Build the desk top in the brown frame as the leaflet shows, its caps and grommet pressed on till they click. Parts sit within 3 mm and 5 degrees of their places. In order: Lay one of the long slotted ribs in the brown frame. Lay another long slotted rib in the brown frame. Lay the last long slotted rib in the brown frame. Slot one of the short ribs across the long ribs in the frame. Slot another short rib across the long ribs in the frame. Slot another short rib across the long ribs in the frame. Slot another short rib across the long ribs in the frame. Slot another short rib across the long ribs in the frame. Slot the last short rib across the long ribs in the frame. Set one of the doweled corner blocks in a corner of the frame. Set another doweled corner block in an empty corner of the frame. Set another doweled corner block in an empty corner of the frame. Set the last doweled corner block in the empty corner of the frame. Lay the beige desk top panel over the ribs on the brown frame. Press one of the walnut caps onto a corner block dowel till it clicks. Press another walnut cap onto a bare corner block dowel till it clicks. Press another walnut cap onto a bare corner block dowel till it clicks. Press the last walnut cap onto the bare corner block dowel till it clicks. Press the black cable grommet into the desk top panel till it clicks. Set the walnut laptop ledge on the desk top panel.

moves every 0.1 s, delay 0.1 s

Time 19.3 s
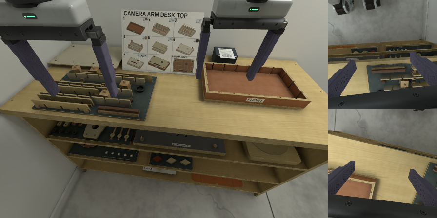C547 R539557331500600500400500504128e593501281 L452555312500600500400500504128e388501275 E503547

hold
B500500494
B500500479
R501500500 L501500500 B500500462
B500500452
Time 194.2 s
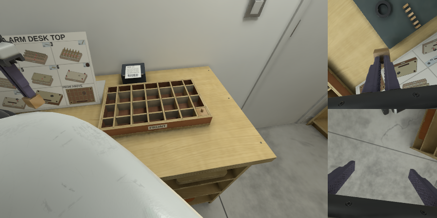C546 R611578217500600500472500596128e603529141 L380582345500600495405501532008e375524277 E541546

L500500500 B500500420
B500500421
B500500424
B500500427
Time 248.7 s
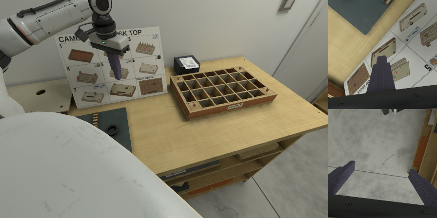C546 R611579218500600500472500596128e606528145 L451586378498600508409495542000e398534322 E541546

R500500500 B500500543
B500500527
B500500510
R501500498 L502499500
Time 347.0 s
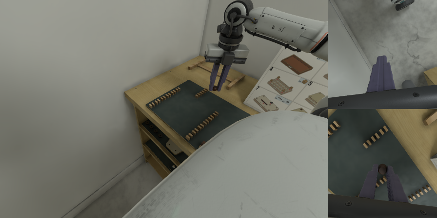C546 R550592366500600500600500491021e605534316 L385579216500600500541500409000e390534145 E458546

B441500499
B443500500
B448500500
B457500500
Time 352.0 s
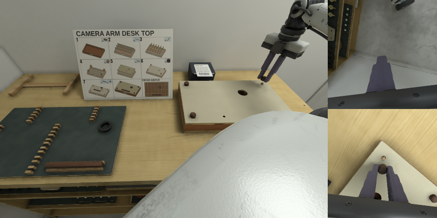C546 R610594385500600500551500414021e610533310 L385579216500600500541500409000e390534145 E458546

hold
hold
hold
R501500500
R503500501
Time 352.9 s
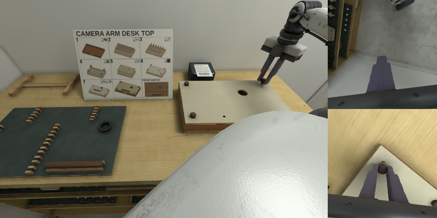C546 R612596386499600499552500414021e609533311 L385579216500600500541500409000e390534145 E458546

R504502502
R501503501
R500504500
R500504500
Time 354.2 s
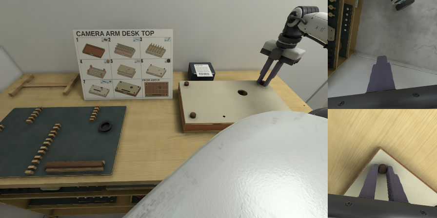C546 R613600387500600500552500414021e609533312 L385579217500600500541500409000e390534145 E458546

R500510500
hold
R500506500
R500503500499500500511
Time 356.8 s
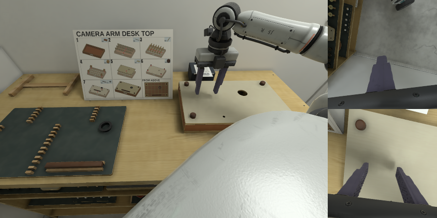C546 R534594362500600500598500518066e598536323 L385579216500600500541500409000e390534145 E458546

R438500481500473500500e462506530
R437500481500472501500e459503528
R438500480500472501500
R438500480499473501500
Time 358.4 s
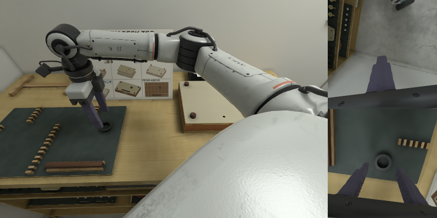C546 R442601333500600499497501600066e517540337 L385579216500600500541500409000e390534145 E458546

hold
hold
hold
R499505501501500500500
R498511501
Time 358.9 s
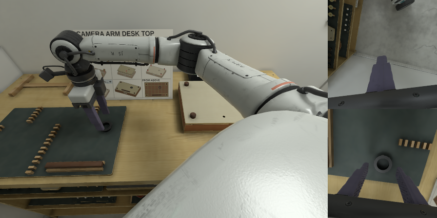C546 R442602333500600500497500600066e517541337 L385579216500600500541500409000e390534145 E458546

R498516500
R499517500
R500515501
R500512500
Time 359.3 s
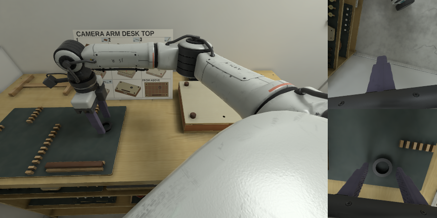C546 R442609333500600500497500600066e517544337 L385579216500600500541500409000e390534145 E458546

R500507500
R500502500
hold
R500500500500500500460
R500500500500500500460
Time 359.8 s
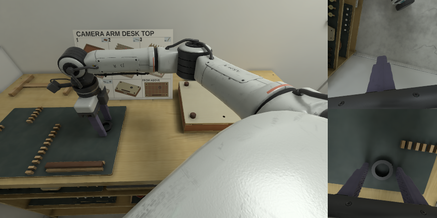C546 R442612333500600500497500600066e517545337 L385579216500600500541500409000e390534145 E458546

R500500500500500500460
R500499500500500500460
R500499500500500500490
R500500500500500500490
R500500500500500500490
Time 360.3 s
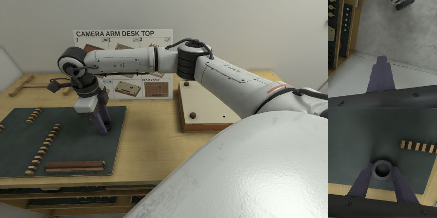C546 R442612333500600500497500600045e517545337 L385579216500600500541500409000e390534145 E458546

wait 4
R500490500
R500478500
R500467500
R503462500
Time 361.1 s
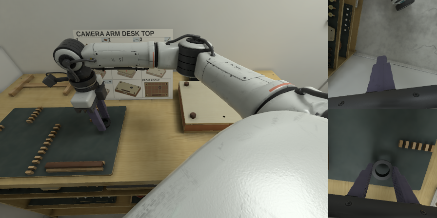C546 R442603333500600500497500600045e517541337 L385579216500600500541500409000e390534145 E458546

R514466503500503500500
R529475507500506500500
R547487510500510500500
R559496513500512499500
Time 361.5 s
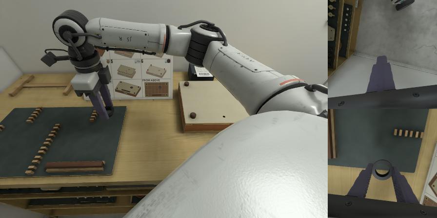C546 R454591336499600501506499600045e529537341 L385579216500600500541500409000e390534145 E458546

R564500514499513499500
R564500514499513499500
R564500514499513499500
R564501514499514499500
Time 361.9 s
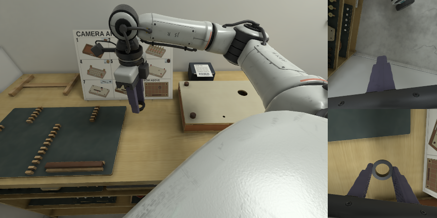C546 R482591342499600501526499597045e557538342 L385579216500600500541500409000e390534145 E458546

R565501514499514499500
R565500514500513499500
R564500514500513499500
R563500514499513499500
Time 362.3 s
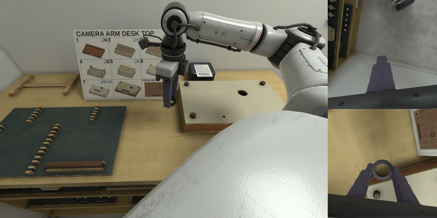C546 R514591349499600501547500588045e584537333 L385579216500600500541500409000e390534145 E458546

R564500514499513499500
R564500514500513499500
R564500514500513499500
R563499515500513500500
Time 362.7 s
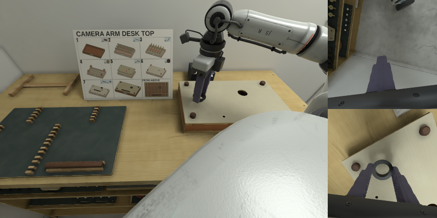C546 R539591355500600500562500578045e604534317 L385579216500600500541500409000e390534145 E458546

R563500515500513500500e528496465
R564500514500514499500e522499468
R564500514501514499500
R563500514501513499500
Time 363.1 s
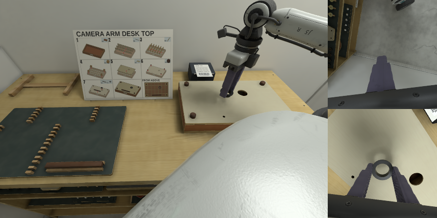C546 R567591361499600500577501564045e614533302 L385579216500600500541500409000e390534145 E458546

R557501513500512499500
R547504511500510499500
R528511507500506499500
R511516503
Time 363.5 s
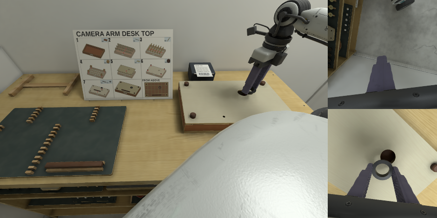C546 R587594365499600500586501552045e617531297 L385579216500600500541500409000e390534145 E458546

R503512500
R500504500
hold
hold
hold
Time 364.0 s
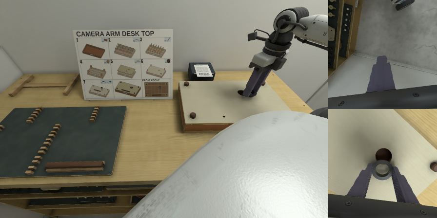C546 R588597366500600500586500551045e617531296 L385579216500600500541500409000e390534145 E458546

R495500506506500503500e503506494
R491500512511500507500e506506486
R490500514513500508500
R492500513513500508500
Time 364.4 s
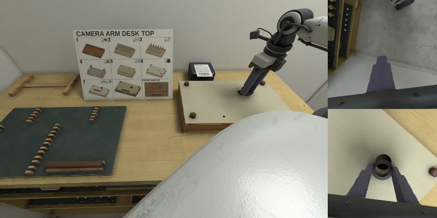C546 R585597370492599513586500551045e619533292 L385579216500600500541500409000e390534145 E458546

R495502508510500506500
R499503502507500504500
R500503499
R501502499501500501500
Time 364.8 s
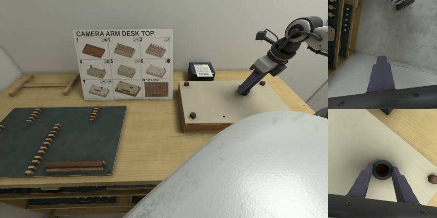C546 R584598372486596524586500551045e621534285 L385579216500600500541500409000e390534145 E458546

R502502498499500500500
R502502496498500499500
R501502497497500498500
R501502499495500497500
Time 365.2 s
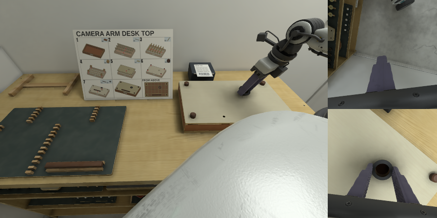C546 R585598371487597522586500551045e621533286 L385579216500600500541500409000e390534145 E458546

R500502500493500496500
R500503500493500496500
R499503501493500496500
R499503501492500495500
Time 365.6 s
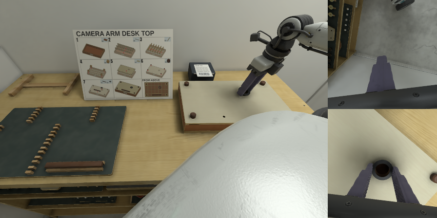C546 R585599371493599511586500551045e618532294 L385579216500600500541500409000e390534145 E458546

R499502502492500495500
R499501502492500495500
hold
R499500501499500499500
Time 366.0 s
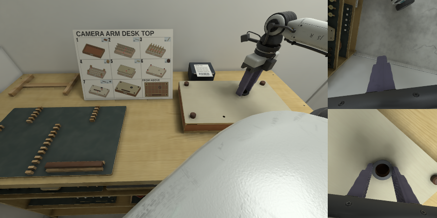C546 R584600371500600500586500551045e614532302 L385579216500600500541500409000e390534145 E458546

hold
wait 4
R500500501
hold
hold
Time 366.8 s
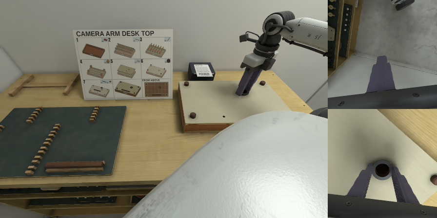C546 R584600372499600500586500551045e614532302 L385579216500600500541500409000e390534145 E458546

hold
R500500501500500500515
hold
hold
hold
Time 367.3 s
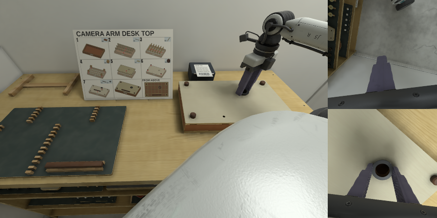C546 R584600372499600500586500551060e614532302 L385579216500600500541500409000e390534145 E458546

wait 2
R500499499
R500497499
R500496500
R500496500
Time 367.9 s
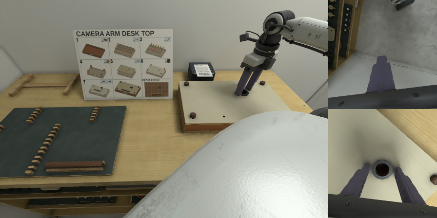C546 R584599372499600500586500551060e614532302 L385579216500600500541500409000e390534145 E458546

R500497500
hold
hold
R500500500500500500470
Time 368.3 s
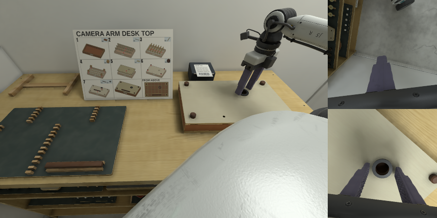C546 R584598372499600500586500551060e614532302 L385579216500600500541500409000e390534145 E458546

hold
hold
hold
hold
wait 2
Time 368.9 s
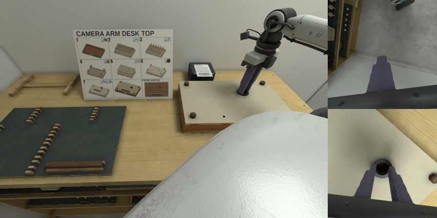C546 R584598372499600500586500551030e614532302 L385579216500600500541500409000e390534145 E458546

R500502500
R500504500
R500506500
R500508500
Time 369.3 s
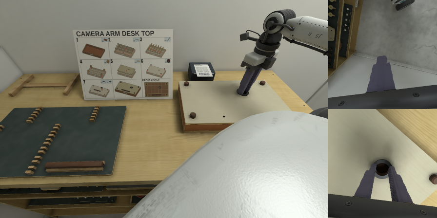C546 R584599372499600501586500551030e614532302 L385579216500600500541500409000e390534145 E458546

R500511500
R500513500
R500514500
R500513500
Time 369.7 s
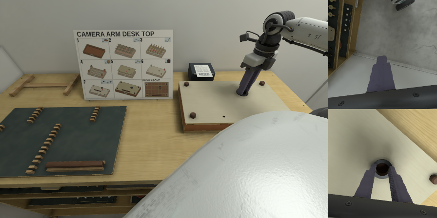C546 R585600373499600501586500551030e614532303 L385579217500600500541500409000e390534146 E458546

R500509500
R500505500
R500500500e501504499
R500497500500500500500
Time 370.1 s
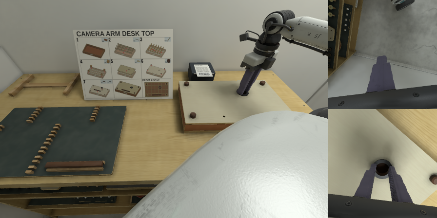C546 R584599372500600500586500551030e614533303 L385579216500600500541500409000e390534145 E458546

R500496500
hold
hold
hold
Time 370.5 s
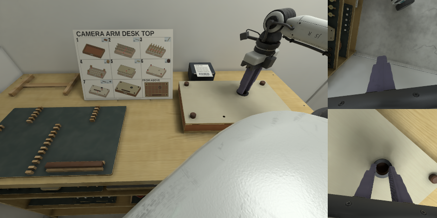C546 R584598372500600500586500551030e614533303 L385579216500600500541500409000e390534145 E458546

R498492499
R493485496500499500500
R477489489500495500500
R462496481500492500500
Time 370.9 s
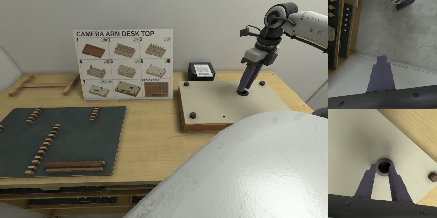C546 R579594369500600501584500554030e614533303 L385579216500600500541500409000e390534145 E458546

R451499476500491500500
R445500474500490500500
R443500472499489500500
R443500472499489501500
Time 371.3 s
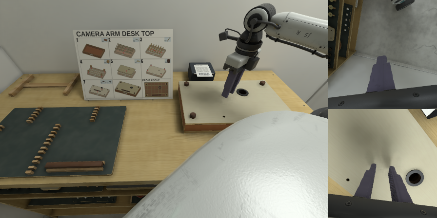C546 R556594358501600501575499566030e611533307 L385579216500600500541500409000e390534145 E458546

R443501472499489501500
R442500472499489501500
R443500472499489500500
R443500472500489500500
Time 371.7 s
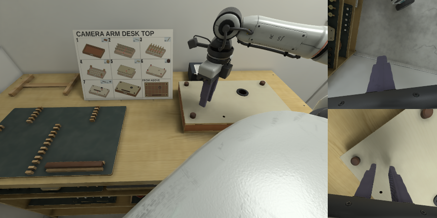C546 R531594346500600500562499578030e601535320 L385579216500600500541500409000e390534145 E458546

R443500472500489501500e460506535
R443500473499489501500e454504534
R443500473499489501500e447503531
R443500473500489500500e443502528
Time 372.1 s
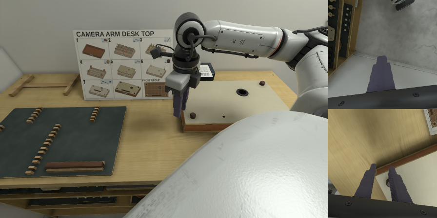C546 R506594333500600500548500588030e580537335 L385579216500600500541500409000e390534145 E458546

R444500472500489501500e438502521
R443500472500489501500e437503516
R443501472499489501500
R443500472500489501500
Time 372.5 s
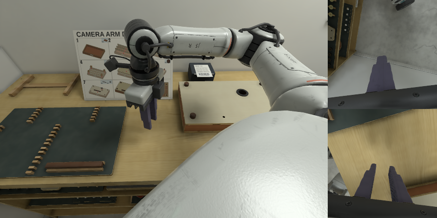C546 R481594321501600500533500594030e551538343 L385579216500600500541500409000e390534145 E458546

R443499472500489501500
R443500472500489501500
R443500473500489501500
R443500473500489501500
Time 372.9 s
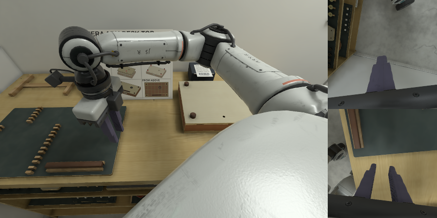C546 R455594308501600500517500599030e522538339 L385579216500600500541500409000e390534145 E458546

R443500473500489501500
R444500473500490501500
R451504477500491501500
R461508482500492502500
